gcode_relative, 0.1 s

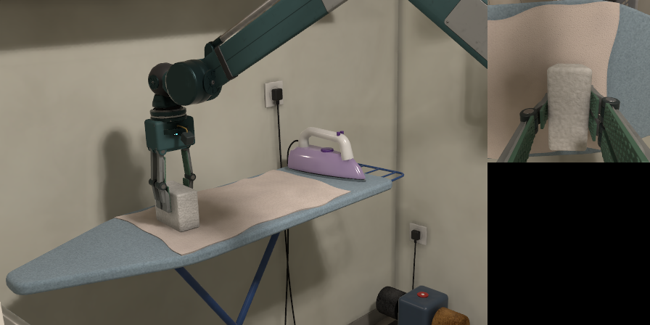R 889 -583 951, 0 0 -100, 76 65 0, 59. Camera 576 833 1417, 9 -96 -26, -100 -8 -5

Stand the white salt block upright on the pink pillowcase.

G91 G1 X0.3 Y-0.2 Z-0.1 A0.0 B0.0 C0.0 S99.7
